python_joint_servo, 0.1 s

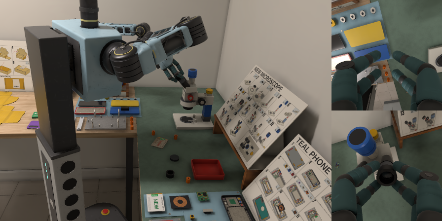R joints 110 5 -109 104 -109 94 53, 478 -19 1077, 59 -34 -74, -65 -74 -18, 19, tips 20 -18 130, 19 17 130, -19 16 130, -19 -17 130. L joints 74 61 -73 114 -96 96 7, 435 241 1028, 0 0 -100, 71 -71 0, 18, tips 18 17 131, 19 -17 131, -19 -17 131, -19 17 131. Torso joints 769. Base. Camera -352 -959 1530, 56 69 -46, 79 -60 7
right.servo_j([1.914, 0.090, -1.909, 1.819, -1.907, 1.648, 0.928])
right.gripper.move(0.019)
right.move_thumb(0.020, -0.018, 0.130)
right.move_index(0.019, 0.017, 0.130)
right.move_middle(-0.019, 0.016, 0.130)
right.move_ring(-0.019, -0.017, 0.130)
left.servo_j([1.293, 1.058, -1.277, 1.996, -1.676, 1.672, 0.129])
left.gripper.move(0.018)
left.move_thumb(0.018, 0.017, 0.131)
left.move_index(0.019, -0.017, 0.131)
left.move_middle(-0.019, -0.017, 0.131)
left.move_ring(-0.019, 0.017, 0.131)
torso.move(0.769)
base.move(0.000, 0.000, 0.000)

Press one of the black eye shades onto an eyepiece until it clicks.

right.servo_j([1.916, 0.090, -1.907, 1.824, -1.906, 1.650, 0.931])
right.gripper.move(0.030)
right.move_thumb(0.019, -0.021, 0.131)
right.move_index(0.019, 0.025, 0.131)
right.move_middle(-0.019, 0.024, 0.131)
right.move_ring(-0.019, -0.021, 0.131)
left.servo_j([1.293, 1.061, -1.276, 2.001, -1.676, 1.672, 0.130])
left.move_index(0.019, -0.018, 0.131)
